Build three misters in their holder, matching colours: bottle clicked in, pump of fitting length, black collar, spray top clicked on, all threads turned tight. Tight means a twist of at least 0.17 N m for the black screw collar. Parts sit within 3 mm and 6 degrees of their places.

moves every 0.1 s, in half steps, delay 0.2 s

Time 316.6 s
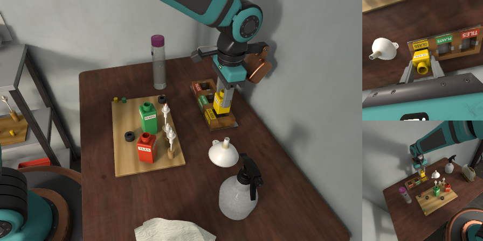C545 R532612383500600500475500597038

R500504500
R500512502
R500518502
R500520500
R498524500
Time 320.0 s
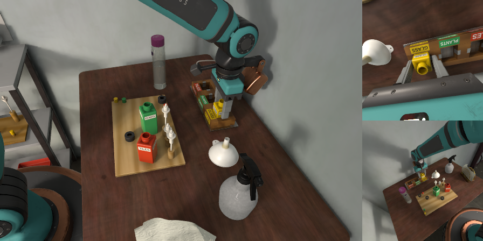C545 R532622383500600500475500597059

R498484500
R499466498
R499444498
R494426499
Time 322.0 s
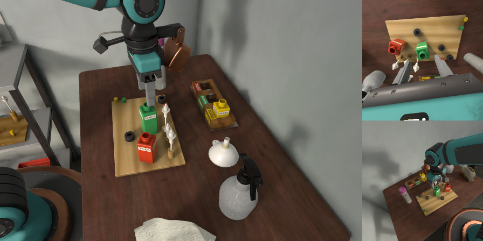C545 R480597368500600500461500592060

R500512500
R498530499
R498552499
R498568499
R498568499
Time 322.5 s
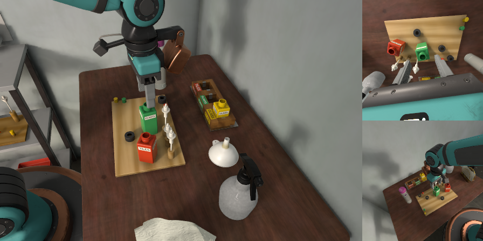C545 R480599369500600500461500592060

R498560499
R498540499
R498526499
R498514499
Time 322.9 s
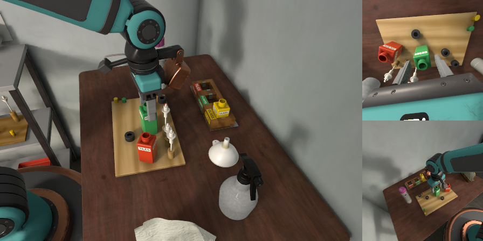C545 R480611369500600500461500592060

hold
hold
hold
R500498500500500500460
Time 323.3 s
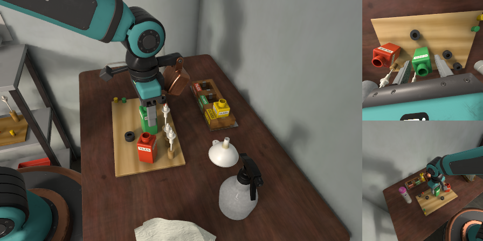C545 R480615369500600500461500592060

R500498500500500500460
R500498500500500500460
R498498499500500500490
R498496499500500500490
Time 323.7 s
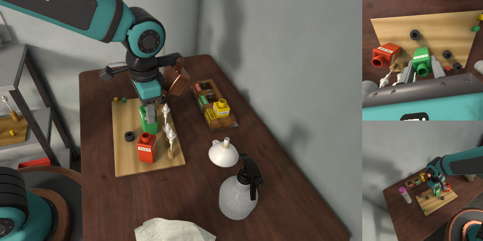C545 R480615369500600500461500592038

R500484500500502500490
R500472504
R505458528
R513452557500502500500
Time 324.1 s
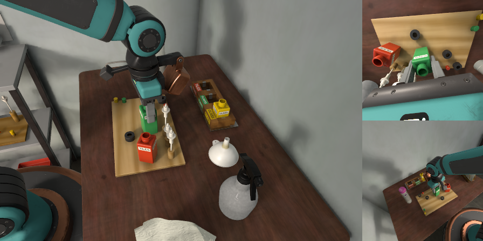C545 R480613369500600500461500592038

R530454590500504500500
R545460612502508501500
R565470617502510501500
R582476609502510501500
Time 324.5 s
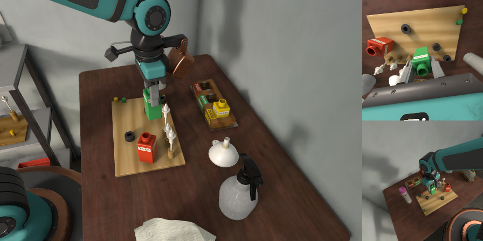C545 R483606379500600499463501593038

R601482589503510499500
R618486569501512498500
R629492542501512498500
R632498519500510500500
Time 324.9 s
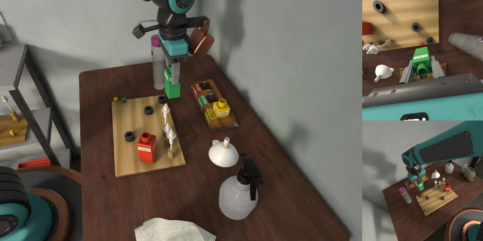C545 R498602397500600500469500595038

R623506501
R602514492501506498500
R572518488
R541518492
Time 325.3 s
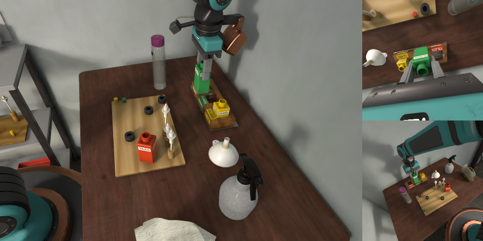C545 R518602401499600500474500596038

R518512494
hold
hold
hold
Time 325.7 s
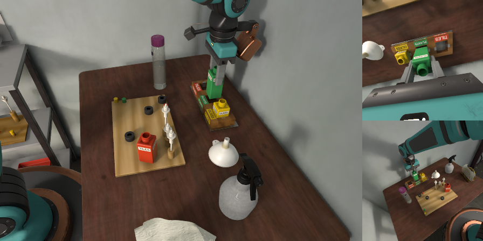C545 R527606400500600500475500597038

R498506500
R498512500
R498518500
R500520500
R498524500
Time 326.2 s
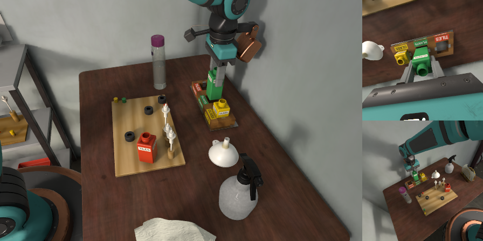C545 R528607400500600500475500597038

R498528500
R498524500
R498516500
R498510500
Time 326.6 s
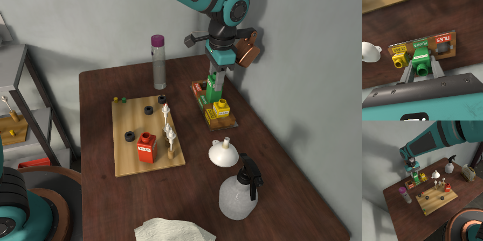C545 R528611400500600500475500597038

R498508500
hold
hold
hold
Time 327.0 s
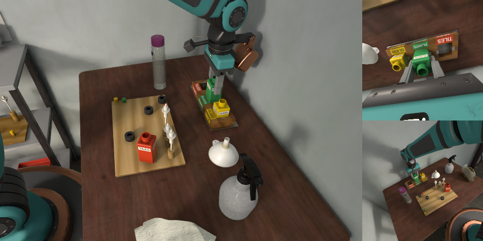C545 R527614400500600500475500597038

hold
R500506498
R500516498
R498524500
R498530500
R498532500
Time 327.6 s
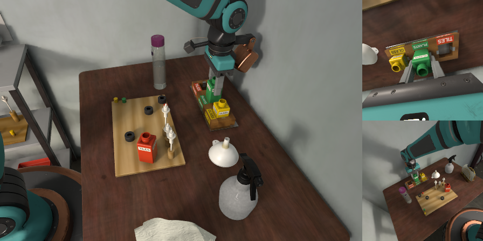C545 R528615400500600500475500597038

R500534500
R500536500
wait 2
R498520500
R498508500
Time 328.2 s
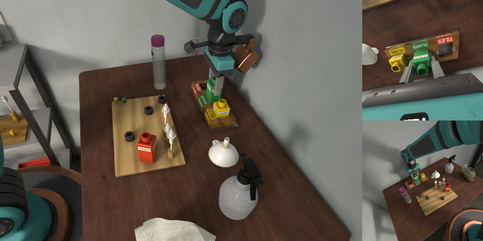C545 R527615400500600500475500597038

R498500500
R498494500
hold
hold
hold
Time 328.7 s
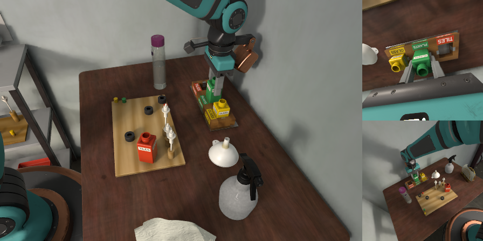C545 R527615400500600500475500597038

R498494500500500500523
hold
hold
hold
R500490498
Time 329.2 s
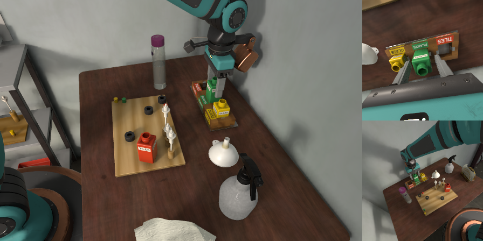C545 R527614400500600500475500597061

R500478498
R500458498
R498436500
R493426494
R482428481500502500500
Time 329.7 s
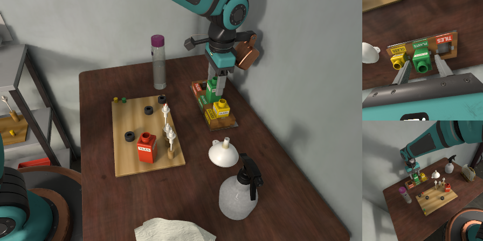C545 R528612400500600500475500597061

R465440460500508500500
R442454434500514500500
R424466412500520500500
R412478397500524500500
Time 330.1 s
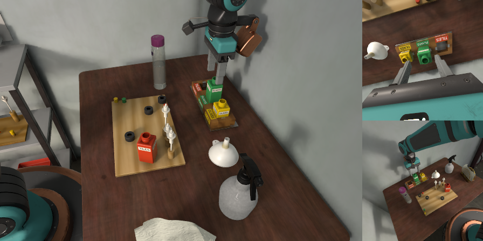C545 R525600397500600500477500597061

R408486392500528500500
R407492390500530500500
R407496390500530502500
R406498391500530502500
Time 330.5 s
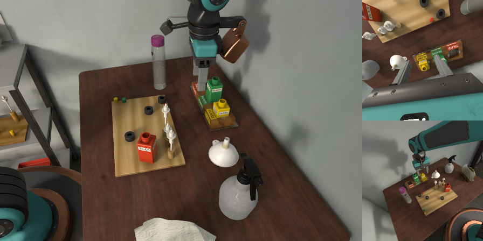C545 R511596381500600500490500599061

R407502391498530500500
R408504393498528500500
R418512402498522500500
R429520418498516500500
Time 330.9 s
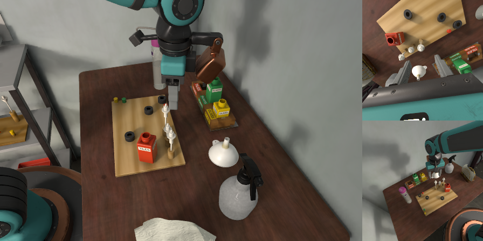C545 R496595362500600501508499600061

R448524439498510500500
R467524463498506500500
R484518481
hold
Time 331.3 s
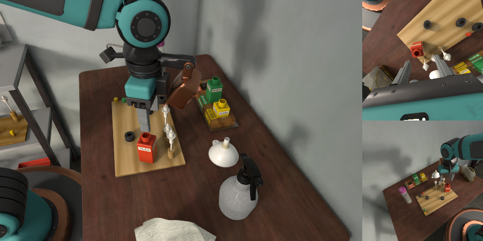C545 R483599347500600500519500598061

R497504496
hold
hold
hold
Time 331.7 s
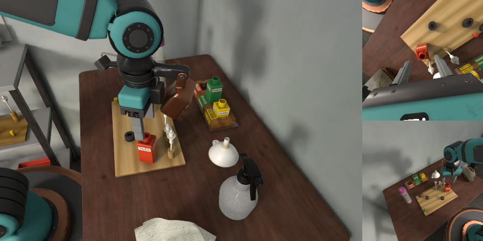C545 R481601345500600500521500598061

R498512500
R498530500
R498554500
R500568498
R500568498
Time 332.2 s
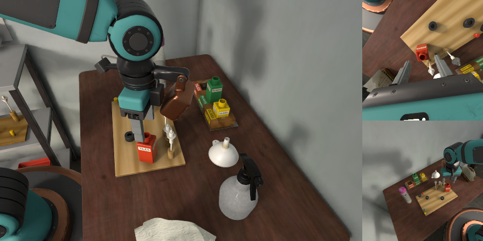C545 R481603345500600500521500598061

R498558498
R498542500
R498526500
R500512500
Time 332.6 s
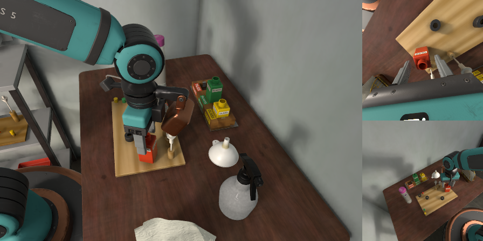C545 R481615345500600500521500598061

hold
R498500498
hold
hold
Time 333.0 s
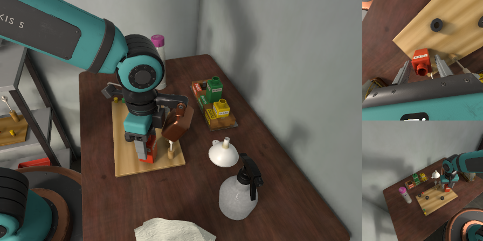C545 R481618345500600500521500598061

hold
R500498500500502500460
R500498500500502500460
R500498500502500500460
R498498498502500500490
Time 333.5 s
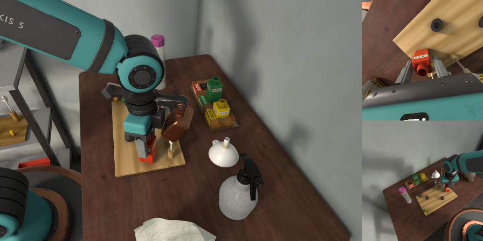C545 R481619345500600500521500598040

R498492500500500500490
R498480500500502500490
R493466516500504500500
R487456542500510500500
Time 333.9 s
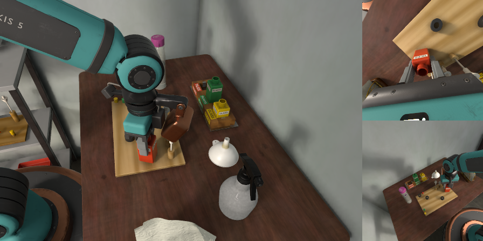C545 R481618345500600500521500598038

R482454576500518500500
R478460604500526500500
R482470623500534500500
R487476630503540501500
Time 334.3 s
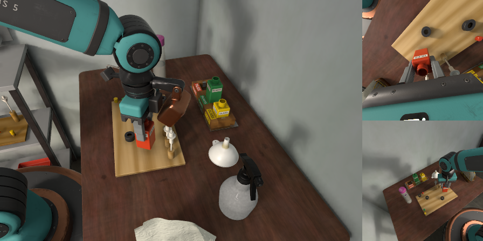C545 R479611353500600500528500596038

R501482632503546501500
R513486630503550501500
R530488627502552499500
R544490621502552499500
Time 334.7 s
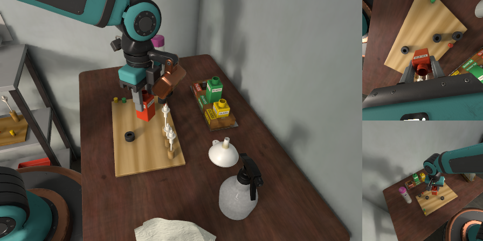C545 R478607375500600500550500586038

R561490614501552502500
R576492604501552501500
R591492593501552501500
R602494581501550498500
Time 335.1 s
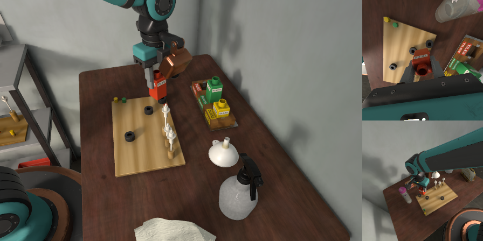C545 R486606396500600500575500567038

R610496570501546498500
R617502558501542498500
R615506547501536498500
R605514534500530500500
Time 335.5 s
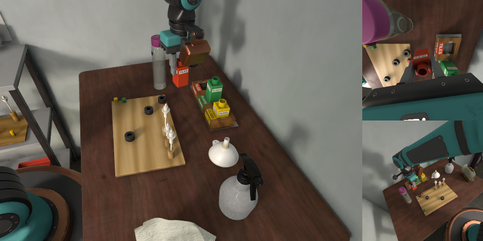C545 R504605410500600500591500542038

R581518523500520500500
R553520512501512498500
R527516506501506498500
hold
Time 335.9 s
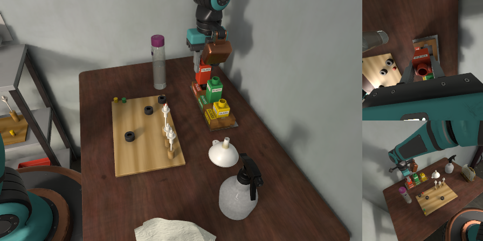C545 R521608416499600500596501527038

hold
R500498498
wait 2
R499506498
R499512498
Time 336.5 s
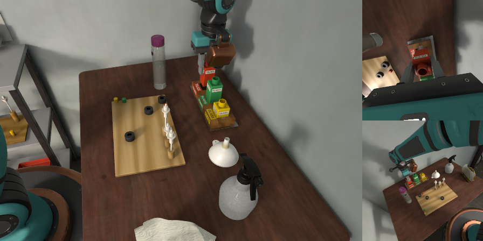C545 R523610417500600500597500525038

R499518498
R498522500
R498526500
R498528500
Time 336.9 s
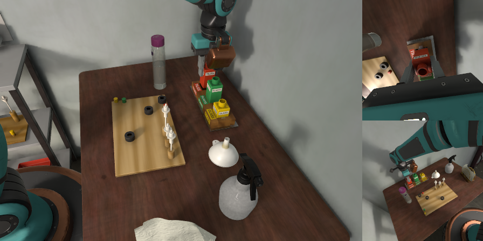C545 R523612416500600500597500525038

R499522498
R500514498
R500510500
R500508500
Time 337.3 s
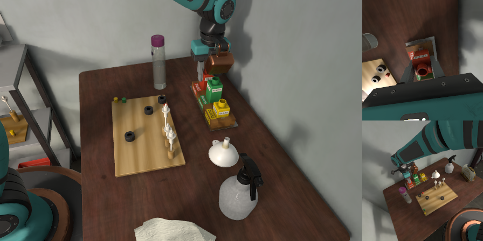C545 R523617417500600500597500525038

hold
hold
hold
R499506498
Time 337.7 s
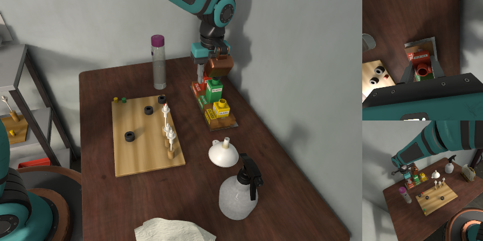C545 R523618417500600500597500525038

R499516498
R499524498
R500530500
R500534500
R500536500
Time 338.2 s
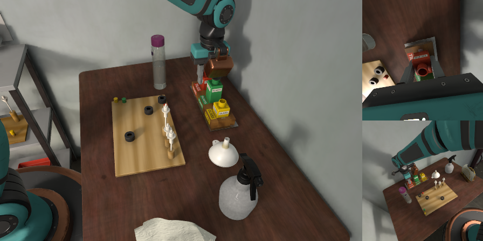C545 R523619417500600500597500525038

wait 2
R500522500
R498508500
R498500500
R499496498
R499494498
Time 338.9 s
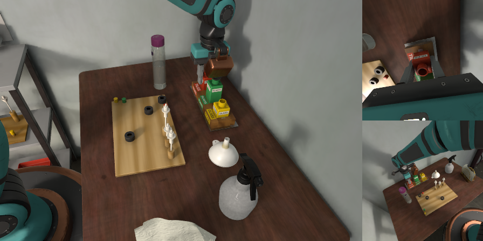C545 R523619417500600500597500525038

hold
hold
R500494500500500500519
hold
hold
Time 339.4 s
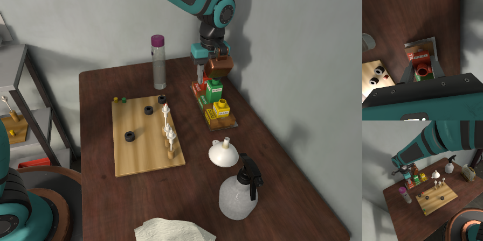C545 R523619417500600500597500525038

hold
R499496498
R499482498
R499466498
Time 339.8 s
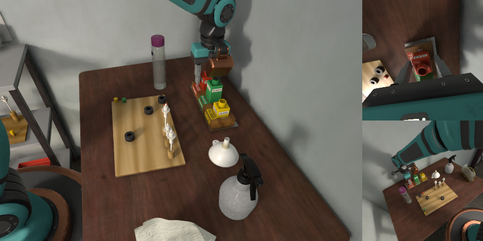C545 R523618417500600500597500525057

R498442500
R497426495
R489422479
R477428453
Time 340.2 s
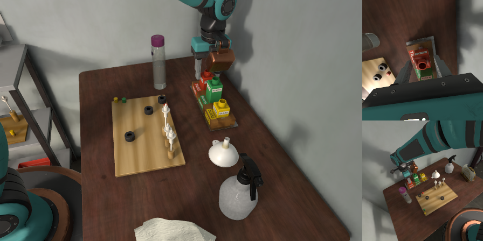C545 R523612416500600500597500525057

R461440418
R446452389
R434464370
R430472362
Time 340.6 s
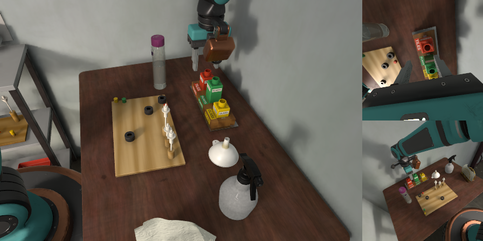C545 R519601407500600500597500525057

R429480358
R429484358
R429490358
R432498363
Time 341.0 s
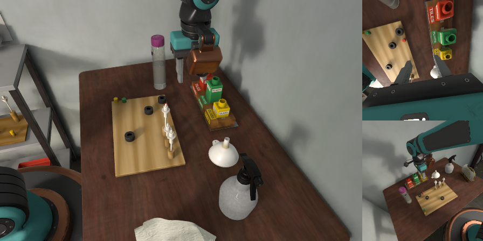C545 R507596384500600501597500525057

R441512382
R452526405
R468532438
R482530464
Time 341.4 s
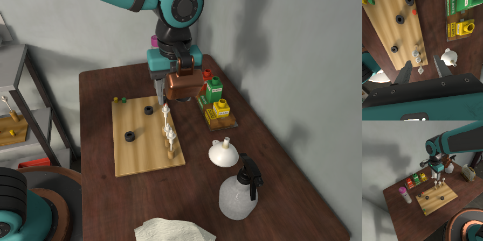C545 R496597362500600501597500525057

R493518486
R497508495
hold
hold
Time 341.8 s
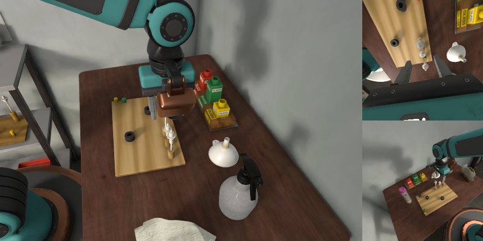C545 R494601356500600500597500525057

hold
R498508500500500500476
R498518500
R498532500
R500540500
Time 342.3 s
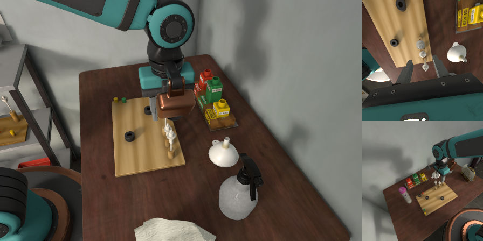C545 R493602356500600500597500525040

R500540498
R499536498
R498524500
R498514500
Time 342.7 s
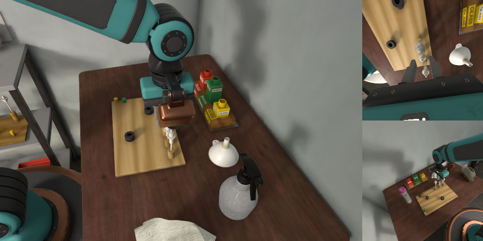C545 R494609356500600500597500525033

R498506500
R498502500
hold
hold
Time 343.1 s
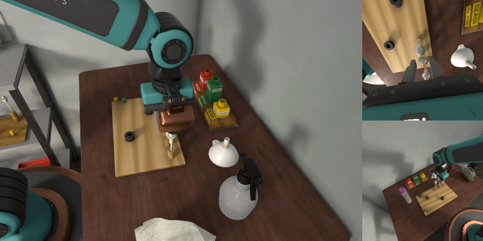C545 R493612355500600500597500525033

R498498500500500500467
hold
hold
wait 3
R500496500
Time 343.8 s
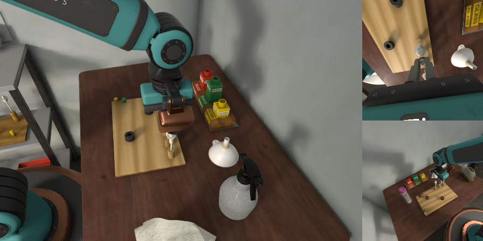C545 R493612356500600500597500525010

R500486500
R500472500
R498450500
R503434503
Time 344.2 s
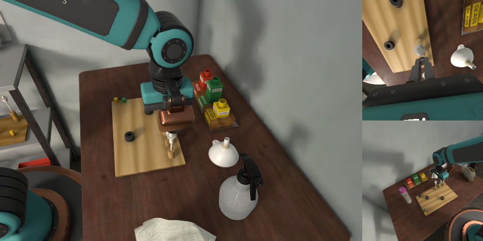C545 R494612356499600500597500525009

R519426515
R540430529
R566438548
R586448561
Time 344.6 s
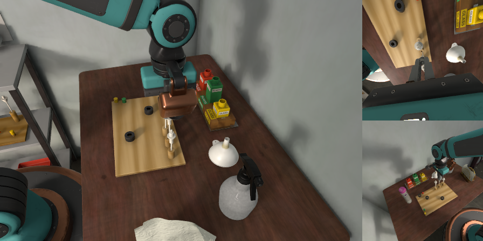C545 R495600357500600500597500525009

R597458572
R600464575
R602472576
R599480573
